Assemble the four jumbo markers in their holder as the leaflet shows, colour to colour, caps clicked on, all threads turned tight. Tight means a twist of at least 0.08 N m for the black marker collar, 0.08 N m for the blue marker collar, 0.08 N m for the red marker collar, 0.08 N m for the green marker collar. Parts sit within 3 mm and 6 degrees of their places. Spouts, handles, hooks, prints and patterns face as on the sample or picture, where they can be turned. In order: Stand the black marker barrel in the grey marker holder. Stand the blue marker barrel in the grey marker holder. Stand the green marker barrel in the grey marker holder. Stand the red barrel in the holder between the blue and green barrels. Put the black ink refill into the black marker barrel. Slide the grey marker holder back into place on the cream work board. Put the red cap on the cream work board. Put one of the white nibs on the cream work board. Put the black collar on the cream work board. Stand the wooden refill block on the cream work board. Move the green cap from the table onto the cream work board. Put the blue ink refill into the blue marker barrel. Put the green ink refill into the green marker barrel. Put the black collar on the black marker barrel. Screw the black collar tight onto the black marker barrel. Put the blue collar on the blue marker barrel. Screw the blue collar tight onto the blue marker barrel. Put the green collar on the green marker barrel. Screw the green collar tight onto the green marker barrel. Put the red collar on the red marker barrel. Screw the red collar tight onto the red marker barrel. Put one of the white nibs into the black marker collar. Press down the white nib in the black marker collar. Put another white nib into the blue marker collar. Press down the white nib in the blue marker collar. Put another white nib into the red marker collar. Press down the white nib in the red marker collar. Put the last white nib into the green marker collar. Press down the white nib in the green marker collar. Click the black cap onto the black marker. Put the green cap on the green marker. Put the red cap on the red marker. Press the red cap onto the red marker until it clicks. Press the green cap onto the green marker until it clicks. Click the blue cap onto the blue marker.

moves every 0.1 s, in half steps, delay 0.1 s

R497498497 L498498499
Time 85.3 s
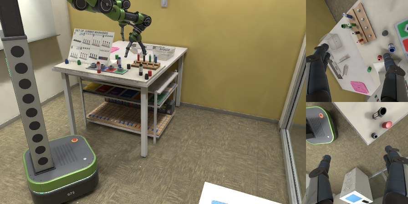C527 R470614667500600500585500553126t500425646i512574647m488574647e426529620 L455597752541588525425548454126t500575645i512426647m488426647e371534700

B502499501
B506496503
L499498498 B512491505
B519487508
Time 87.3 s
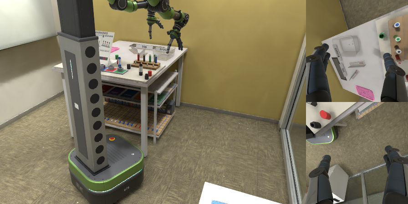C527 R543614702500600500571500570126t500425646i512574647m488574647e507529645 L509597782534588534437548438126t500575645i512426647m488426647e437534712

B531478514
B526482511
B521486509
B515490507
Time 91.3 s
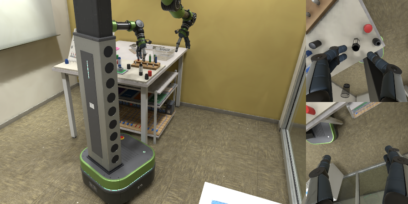C527 R557614712500600500568500574126t500425646i512574647m488574647e527528655 L479632701500600500545500411048t500533646i512468647m488468647e404559666

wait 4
L499498498
L499498496
hold
hold
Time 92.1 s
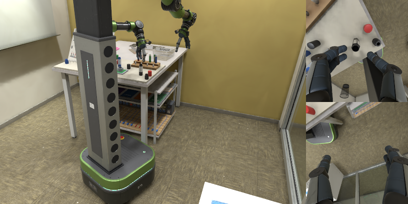C527 R557614712500600500568500574126t500425646i512574647m488574647e527528655 L479632701500600500546500411048t500533646i512468647m488468647e404559666

L495514497t500497500i500502500m500502500
L493534498501498502500t500488497i500509498m500509498
L491556498t500495499i500504499m500504499
L493568498t500486497i500511498m500511498
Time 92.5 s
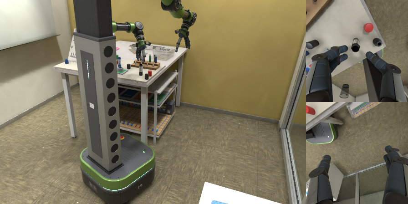C527 R557614712500600500568500574126t500425646i512574647m488574647e527528655 L479636701500600500546500411038t500527645i512472646m488472646e404559665

L496568499t500504501i500498501m500498501
L499556498
L499536498t500508502
hold
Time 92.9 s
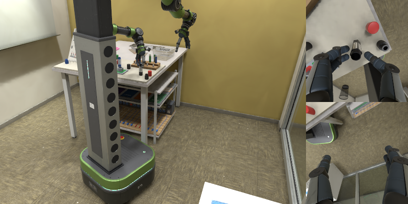C527 R557614712500600500568500574126t500425646i512574647m488574647e527528655 L478646701499600500546500411038t500528645i512473646m488473646e406559667

hold
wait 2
Lt500495500i500505500m500505500
hold
Lt500495500
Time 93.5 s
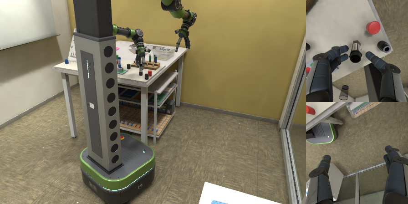C527 R557614712500600500568500574126t500425646i512574647m488574647e527528655 L478648701499600500546500411040t500529646i512472646m488472646e407559668

Lt500495500i500505500m500505500
Lt500495500i500505500m500505500
Lt500495500
Lt500495500i500505500m500505500
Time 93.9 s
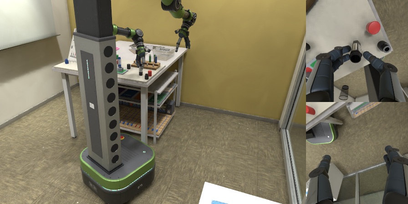C527 R557614712500600500568500574126t500425646i512574647m488574647e527528655 L478648701499600500546500411027t500523645i512478646m488478646e407559668

Lt500495500i500505500m500505500
Lt500499500i500500501
Lt500501500i500499500m500505500
Lt500495498i500504498m500502499
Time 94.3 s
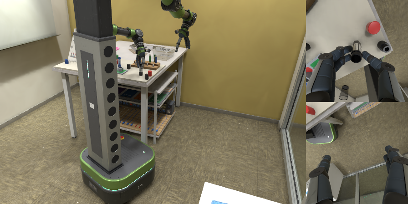C527 R557614712500600500568500574126t500425646i512574647m488574647e527528655 L478648701499600500546500411021t500519646i512481647m488483647e407559668

Lt500491497i500507497m500504498
Li500506498m500502498
Lm500504498
L499492498i500506498m500505498
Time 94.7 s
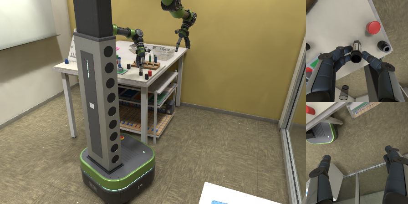C527 R557614712500600500568500574126t500425646i512574647m488574647e527528655 L478648701499600500546500411019t500518645i512481646m488483646e407559668

L498482499500496500500i500507498
L495472504500488500500t500492497
L488468509502476499500
L477468521502466499500
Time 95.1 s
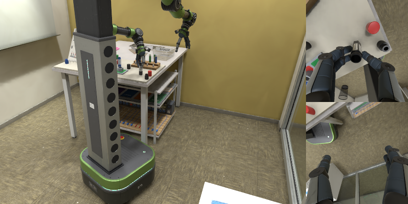C527 R557614712500600500568500574126t500425646i512574647m488574647e527528655 L478645701499600500548500412019t500518645i512481646m488483646e406559667

L463468531502458499500i500508498m500506499
L449470541500454500500
L437472549500450500500t500492497m500506498
L426476554500450500500
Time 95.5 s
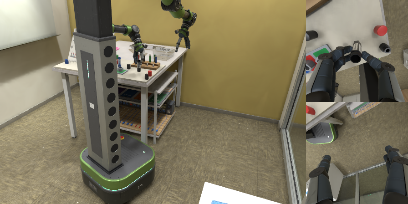C527 R557614712500600500568500574126t500425646i512574647m488574647e527528655 L473640706500600500566500425019t500518645i512481647m488483646e401558662

L418478558502450501500t500490497i500509497m500507497
L412480557502452501500i500510497
L408482556502452501500
L401484556501450502500m500507498
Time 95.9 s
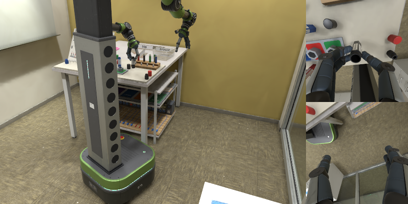C527 R557614712500600500568500574126t500425646i512574647m488574647e527528655 L461637715500600500584500446018t500517645i512481647m488483646e400557655

L397486555501450502500
L394486552501450502500
L392488551501452502500
L389490547501452504500
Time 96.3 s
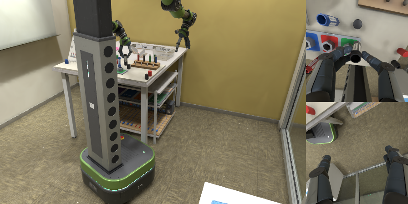C527 R557614712500600500568500574126t500425646i512574647m488574647e527528655 L445634725500600500596500472018t500517645i512481647m488483646e404557650

L386490546501452504500
L385492542501450504500
L384492538501450502500
L383494534501450502500
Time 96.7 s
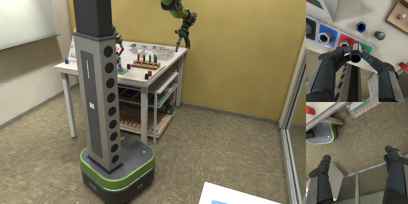C527 R557614712500600500568500574126t500425646i512574647m488574647e527528655 L426633733499600499600501499018t500517645i512481647m488483646e410557649

L384496532501452502500
L385498527501452504500
L388500523501450504500
L391502518501450504500
